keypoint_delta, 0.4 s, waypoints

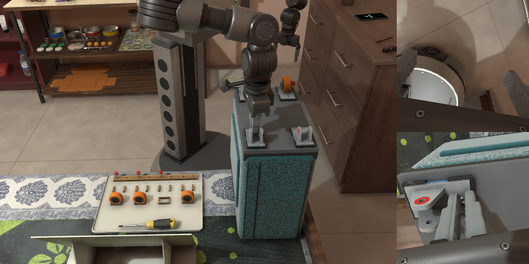R 136 616 815, 0 100 0, -11 0 99, 8. L 423 848 1726, -1 100 0, 77 0 -63, 110. Base. Camera 1521, -2 61 79, 100 4 0

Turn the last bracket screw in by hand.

R499499500482500513518500484 L500500500 B500500500
